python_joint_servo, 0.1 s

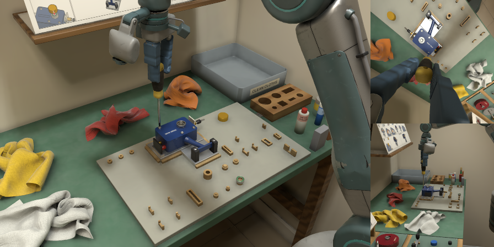R joints 2 29 77 1 72 -21, 641 -20 262, 3 2 -100, -31 95 1, 31. Torso joints 113. Base. Camera 13 436 695, 59 -53 -60, -66 -75 0
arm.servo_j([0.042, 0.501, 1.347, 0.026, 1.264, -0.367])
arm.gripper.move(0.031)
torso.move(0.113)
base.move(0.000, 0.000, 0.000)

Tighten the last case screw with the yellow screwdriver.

arm.servo_j([0.058, 0.498, 1.350, 0.036, 1.279, -0.856])
arm.gripper.move(0.021)
